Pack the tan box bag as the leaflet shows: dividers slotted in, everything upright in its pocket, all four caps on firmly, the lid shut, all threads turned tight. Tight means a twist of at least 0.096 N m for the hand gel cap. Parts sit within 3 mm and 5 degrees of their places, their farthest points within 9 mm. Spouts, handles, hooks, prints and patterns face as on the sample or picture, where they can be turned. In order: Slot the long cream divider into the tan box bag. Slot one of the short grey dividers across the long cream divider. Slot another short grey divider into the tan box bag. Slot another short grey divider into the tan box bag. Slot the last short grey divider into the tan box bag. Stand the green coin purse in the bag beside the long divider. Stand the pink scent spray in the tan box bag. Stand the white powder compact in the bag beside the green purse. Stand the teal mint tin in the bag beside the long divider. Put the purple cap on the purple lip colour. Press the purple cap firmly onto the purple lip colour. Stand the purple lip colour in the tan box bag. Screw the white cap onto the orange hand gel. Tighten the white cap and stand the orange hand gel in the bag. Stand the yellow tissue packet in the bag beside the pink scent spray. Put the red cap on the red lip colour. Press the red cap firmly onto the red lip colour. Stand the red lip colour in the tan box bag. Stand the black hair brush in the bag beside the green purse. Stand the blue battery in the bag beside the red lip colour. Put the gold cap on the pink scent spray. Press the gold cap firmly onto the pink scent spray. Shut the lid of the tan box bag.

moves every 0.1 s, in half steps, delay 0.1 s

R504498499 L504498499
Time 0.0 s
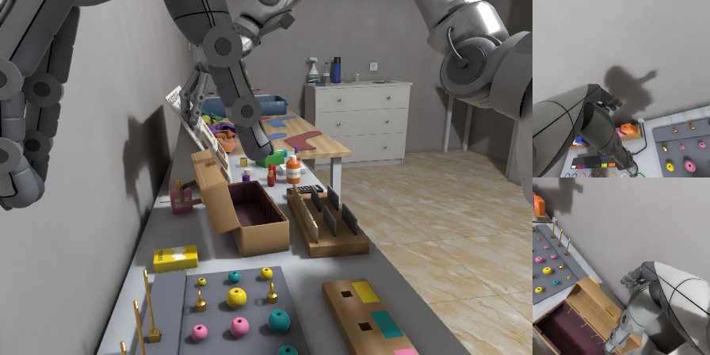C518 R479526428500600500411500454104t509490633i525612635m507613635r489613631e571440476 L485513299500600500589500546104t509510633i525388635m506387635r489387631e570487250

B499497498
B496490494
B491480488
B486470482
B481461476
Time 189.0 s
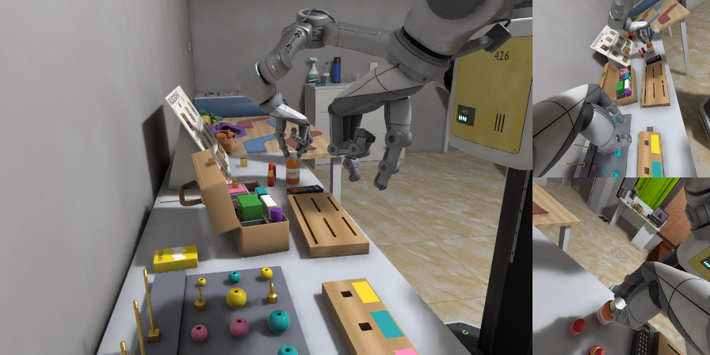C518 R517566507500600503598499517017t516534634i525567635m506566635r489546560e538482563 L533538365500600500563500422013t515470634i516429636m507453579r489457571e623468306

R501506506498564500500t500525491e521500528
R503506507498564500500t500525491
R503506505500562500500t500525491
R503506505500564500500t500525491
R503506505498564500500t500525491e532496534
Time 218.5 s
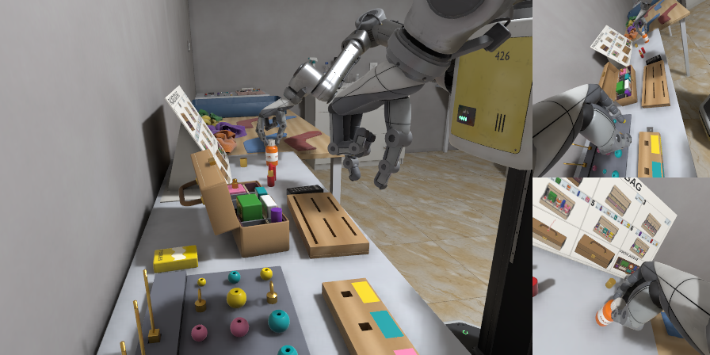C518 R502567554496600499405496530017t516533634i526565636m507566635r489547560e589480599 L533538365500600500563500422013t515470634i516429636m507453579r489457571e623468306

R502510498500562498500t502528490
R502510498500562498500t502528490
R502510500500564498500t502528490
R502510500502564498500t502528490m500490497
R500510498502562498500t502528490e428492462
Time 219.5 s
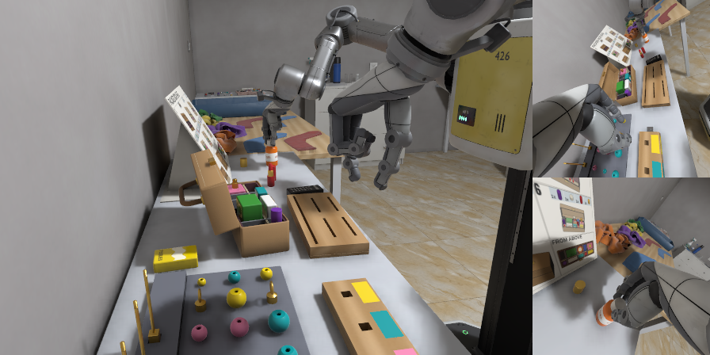C518 R502568553497600503472497596017t516533634i526565636m507566635r489547560e564479587 L533538365500600500563500422013t515470634i516429636m507453579r489457571e623468306

R502494502t502528490
R502490502t502528490
Rt502528490
Rt502528490
Rt502528490
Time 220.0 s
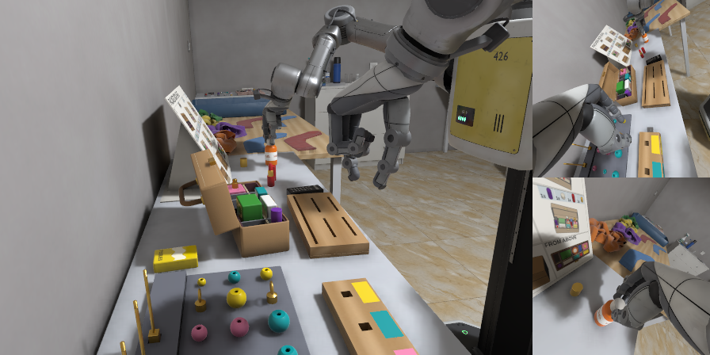C518 R501566554497600503476497597017t516533634i526565636m507566636r489547560e564478586 L532538365500600500563500422013t515470634i516429636m507453579r489457571e623468306

Rt502528490
Rt502528490
Rt502528490
R502496498t502528490 L502498500t500501500i500499500
R499482492500494500500t502528490 L501486504505506505500t499504500i500495500
R494466479500484500500t502528490 L502472511508514510500t499508500i500492500
R485448457500470500500t502528490 L503462519513522517500t499510500i500490500
R480436433500460500500t502528490 L501460529516528523500t498511500i500489500
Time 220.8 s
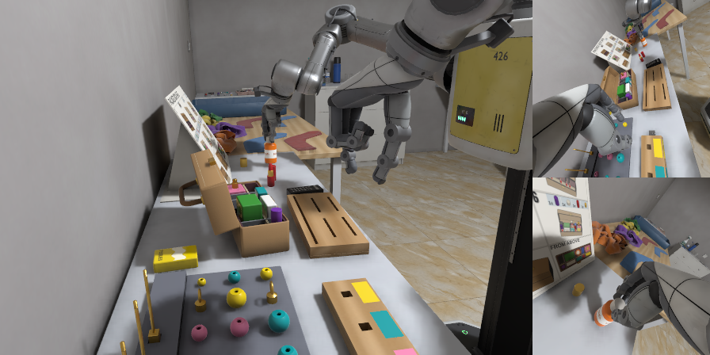C518 R500562551497600503468496595017t516533634i526565636m507566636r489547560e564476586 L532534367495600504557506418022t514476634i516423636m507453580r489457571e625468305

R477432415500456500500t502528490e480472476 L499462538517532528500t499510500i500490500
R477434404500456500500t502528489m499490495e473468469 L497464548517536530500i500494500
R479436401500458500500t502528489e470470464 L496468554515536531500
R484438398498458500500t502528490e470472462 L493470560514534533500
R489438394498458500500t502528490e469470458 L495474562512534535500m500500501
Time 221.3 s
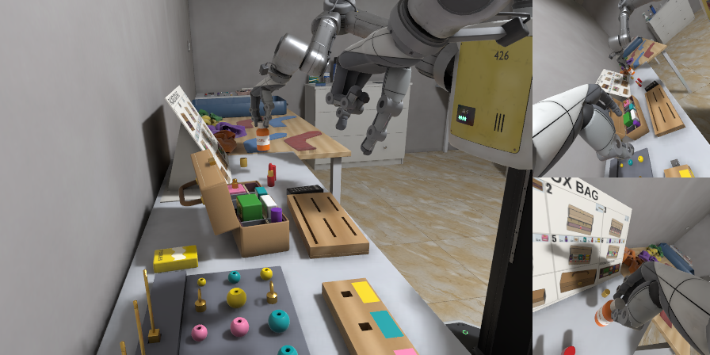C518 R494545527497600502434496575017t516533634i526565636m507566635r489547560e558469578 L530525379473594522526529408038t512487634i516412636m507453580r489457571e623469305

R493438393500460500500t502528490e467470455 L494476564512534537500
R497440394500460502500t503528490e470470454 L494478566510532536500e462520499
R501442392498460502500t503528490e474470455 L494482568509530538500e456532496
R507444392498460500500t503528490e474470453 L496486568507530540500e454538496
R514446391498460500500t503528490e474470451 L496488568507528542500e450544497
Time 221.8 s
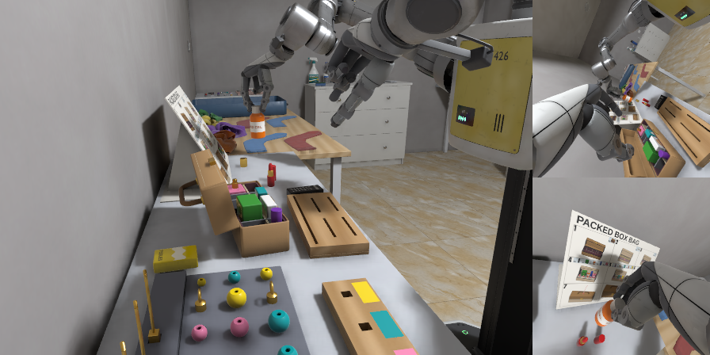C518 R493530498496600501412496546017t516533634i526565636m507566635r489547560e551460566 L527518397453579540487539409039t512487634i516412636m507453580r489457571e614474305

R518448391498460500500t503528490e477472449 L494490566504526543500e450550497
R522448392498460502500t503528490e479472449 L494494566504524543500e449556501
R526450393500458502500t503528490e481474448 L494498564502524545500e445562500
R531452394500458502500t503528490e483476448 L495502562500522545500e447568503
R537456395498456500500t503528490e485478448 L494506558500518547500e450566505
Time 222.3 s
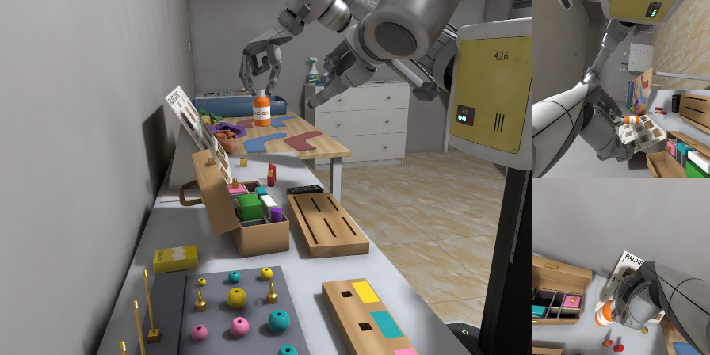C518 R498517469495600500401495511017t516533634i526565636m507566635r489547560e546452552 L524516415437556555452528417039t512487634i516412636m507453581r489457571e601488305

R543458396498456500500t503528490e487480451 L494510554500516547500
R547462399498454502500t503528490e486484453 L498514544498514542500
R550470403498452502500t503528490e486490455 L500518533499510536500
R546482423500454502500t503528490e486496467 L500524522499506530500
R539494442500460502500t503528490e487504479 L501526514498504522500
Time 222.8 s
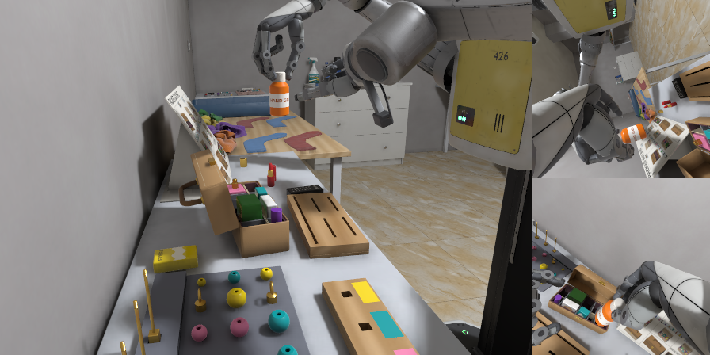C518 R509508442495600498405495469017t516533634i526565636m507566635r489547560e543448540 L522519426428531563436506424039t512487634i516412636m507453581r489457571e593498307

R529506465498470500500t503528490 L501518508498502512500
R520514479498478500500t503528490 L503506507499502504500
R510510492498488500500t503528490
R504504499t503528490
Rt503528490
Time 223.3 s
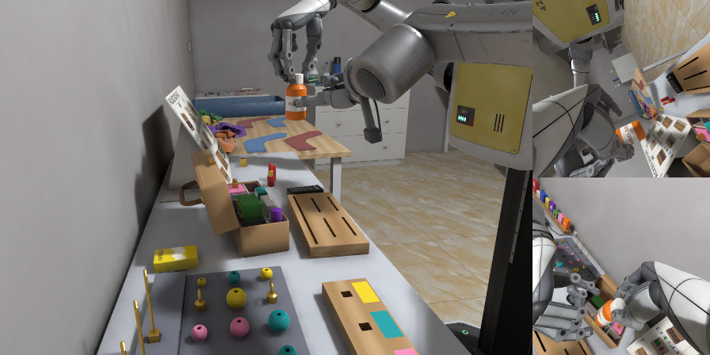C518 R514509434495600497414494450017t516533634i526565636m507566635r489547560e541449539 L522522428427526564434500425039t512487634i516412636m507453581r489457571e592501307

Rt503528490
Rt503528490
Rt503528490
Rt503528490
Rt503528490
Rt503528490
R503498505t503528490 L501498504
Rt503528490
Rt503528490
Rt503528490
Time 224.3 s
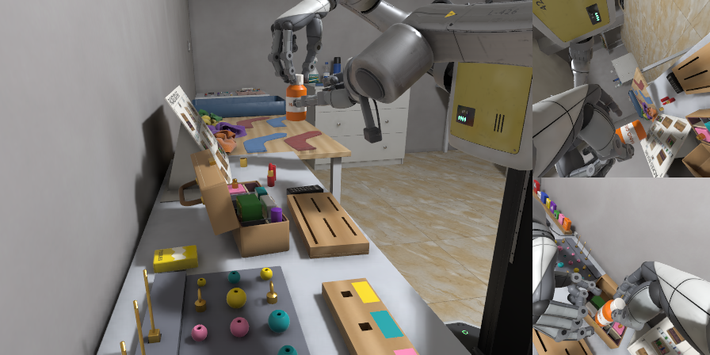C518 R515510435495600497413494450017t516533634i526565636m507566635r489547560e541450539 L522522428427526564434500425039t512487634i516412636m507453581r489457571e592500307

Rt503528490
Rt503528490 L499502504
Rt503528490 L492508513
Rt503528490 L484512521
Rt503528490 L479510525
Rt503528490 L477508524
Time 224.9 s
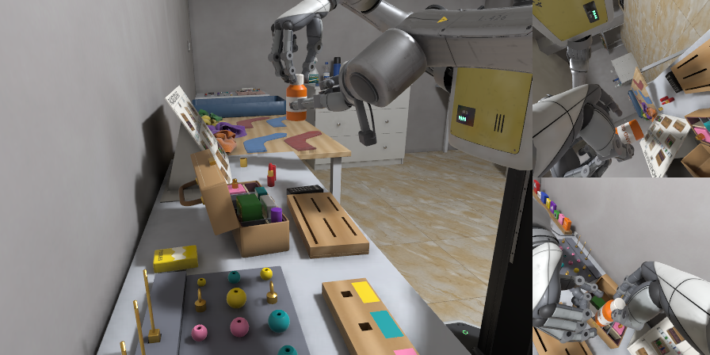C518 R515510435495600497413494450017t516533634i526565636m507566635r489547560e541450539 L520524430427526564434500425039t512487634i516412636m507453581r489457571e589501308

Rt503528490 L482506521
Rt503528490 L487504518
Rt503528490 L494502511
Rt503528490 L499500504
Rt503528490
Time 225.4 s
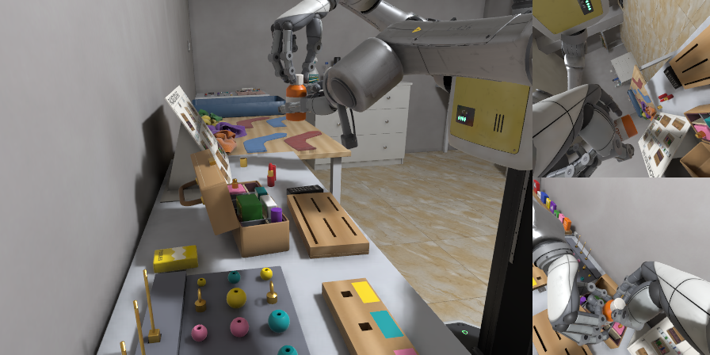C518 R515510435495600497413494450017t516533634i526565636m507566635r489547560e541450539 L515526434427526564434500425039t512487634i516412636m507453581r489457571e583502312

Rt503528490 Lt500499500i500503500
Rt503528489 Lt501496500i500506500
Rt503528489 Lt501492500i500509500
Rt503528490 Lt502491500i500510500
Rt503528490i497483493 Lt501492500i500511500
Rt503528490 Lt501492500i500506500
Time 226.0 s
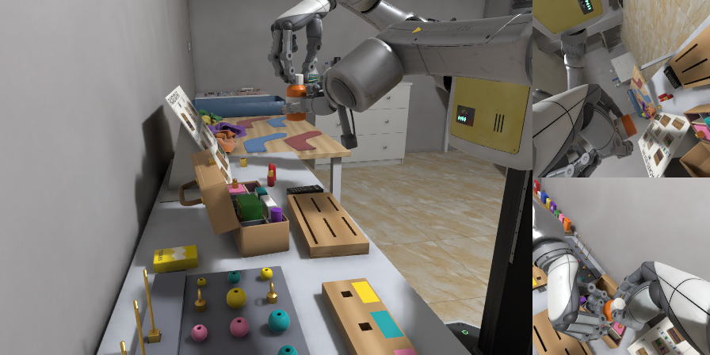C518 R515510435495600497413494450017t516533634i526565636m507566635r489547560e541450539 L515526434427526564434500425025t514479634i516422636m507453580r489457571e583502312

Rt503528490 Lt502491500i500501500
Rt503528490 Lt500498499i501506498m500500499
Rt503528490 Lt500494498i502513497m500500497r500499497
Rt503528490 Lt500489497i502519495m500500496r500500497
Rt503528490 Lt500487497i501515496r500500497
